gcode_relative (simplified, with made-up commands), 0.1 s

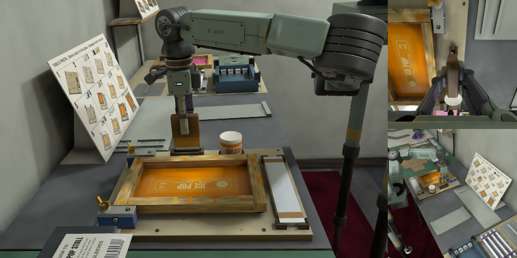R 629 133 114, 0 0 -100, 1 -100 0, 19. Base. Camera 529 888 454, 9 -90 -42, -100 -7 -7

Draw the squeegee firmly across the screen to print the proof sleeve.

G91 G1 X-0.2 Y-0.4 Z-5.1 A0.0 B0.0 C0.0 S10.3
